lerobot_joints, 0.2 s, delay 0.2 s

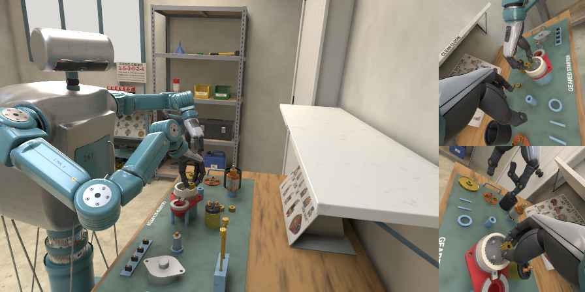R joints 71 17 -60 110 49 -85 26, 482 24 925, 2 -2 -100, 65 76 0, 17, tips 15 30 124, 24 62 125, 6 62 126. L joints 93 62 -74 128 79 -65 22, 454 171 974, 0 0 -100, -70 71 0, 39, tips 15 -9 124, 15 -84 126, 6 -44 74. Torso joints 239. Base. Camera 689 -817 1327, -13 95 -30, 99 15 4
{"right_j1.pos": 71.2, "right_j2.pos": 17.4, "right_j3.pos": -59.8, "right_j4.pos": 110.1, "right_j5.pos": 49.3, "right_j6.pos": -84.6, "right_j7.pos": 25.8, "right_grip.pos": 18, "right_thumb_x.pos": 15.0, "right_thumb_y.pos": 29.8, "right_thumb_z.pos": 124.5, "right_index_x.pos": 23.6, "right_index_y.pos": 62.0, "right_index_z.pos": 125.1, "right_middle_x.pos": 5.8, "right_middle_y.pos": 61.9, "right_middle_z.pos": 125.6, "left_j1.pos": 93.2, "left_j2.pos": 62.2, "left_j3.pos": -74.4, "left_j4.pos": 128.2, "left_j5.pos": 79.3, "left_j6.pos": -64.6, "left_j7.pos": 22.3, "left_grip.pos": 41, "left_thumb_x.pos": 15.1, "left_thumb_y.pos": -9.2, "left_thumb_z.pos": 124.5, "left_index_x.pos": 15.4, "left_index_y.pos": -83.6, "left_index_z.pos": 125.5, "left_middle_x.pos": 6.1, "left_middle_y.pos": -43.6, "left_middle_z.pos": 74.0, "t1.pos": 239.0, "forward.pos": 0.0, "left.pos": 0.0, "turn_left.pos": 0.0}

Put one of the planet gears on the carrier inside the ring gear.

{"right_j1.pos": 71.2, "right_j2.pos": 17.4, "right_j3.pos": -59.8, "right_j4.pos": 110.1, "right_j5.pos": 49.3, "right_j6.pos": -84.6, "right_j7.pos": 25.8, "right_grip.pos": 24, "right_thumb_x.pos": 15.5, "right_thumb_y.pos": 26.2, "right_thumb_z.pos": 124.8, "right_index_x.pos": 23.8, "right_index_y.pos": 65.3, "right_index_z.pos": 125.3, "right_middle_x.pos": 5.8, "right_middle_y.pos": 65.4, "right_middle_z.pos": 125.9, "left_j1.pos": 93.2, "left_j2.pos": 62.2, "left_j3.pos": -74.4, "left_j4.pos": 128.2, "left_j5.pos": 79.3, "left_j6.pos": -64.6, "left_j7.pos": 22.3, "left_grip.pos": 41, "left_thumb_x.pos": 15.1, "left_thumb_y.pos": -9.3, "left_thumb_z.pos": 124.5, "left_index_x.pos": 15.4, "left_index_y.pos": -83.8, "left_index_z.pos": 125.5, "left_middle_x.pos": 6.1, "left_middle_y.pos": -43.5, "left_middle_z.pos": 74.1, "t1.pos": 239.0, "forward.pos": -0.2, "left.pos": 0.3, "turn_left.pos": 0.0}
